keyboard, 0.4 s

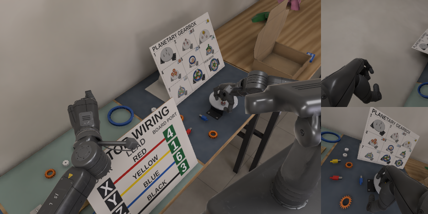R 246 848 830, -16 98 -7, -40 0 91, 32, tips 16 14 108, 16 79 109, 6 43 74, -10 40 66, -22 39 59. L -211 612 578, -27 67 69, 11 74 -67, 19, tips 16 -23 106, 17 -71 108, 6 -43 74, -10 -40 66, -21 -39 60. Base. Camera 958, 0 72 70, 100 0 0

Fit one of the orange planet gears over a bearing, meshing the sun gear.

R> a18 f47 s51 i3 q2 l7 x1
